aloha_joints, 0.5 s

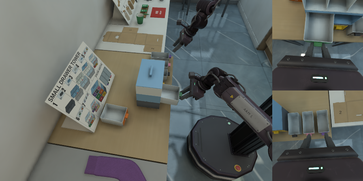R joints 90 66 -124 110 -32 -29 -58, 508 -299 148, 50 0 -87, 0 -100 0, 48. L joints 25 34 -69 108 -9 -71 -101, 453 44 105, 56 -3 -83, -5 -100 0, 27. Torso joints 860. Base. Camera 584 577 812, 13 -59 -79, -98 -17 -4
[0.439, 0.590, -1.213, 1.884, -0.160, -1.244, -1.756, 0.25, 1.575, 1.151, -2.167, 1.916, -0.558, -0.506, -1.019, 0.43, 0.860, 0.000, 0.000, 0.000]

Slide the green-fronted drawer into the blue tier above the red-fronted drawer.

[0.413, 0.389, -0.937, 1.659, -0.325, -1.236, -1.851, 0.00, 1.575, 1.150, -2.166, 1.915, -0.559, -0.506, -1.019, 0.43, 0.860, 0.000, 0.000, 0.000]
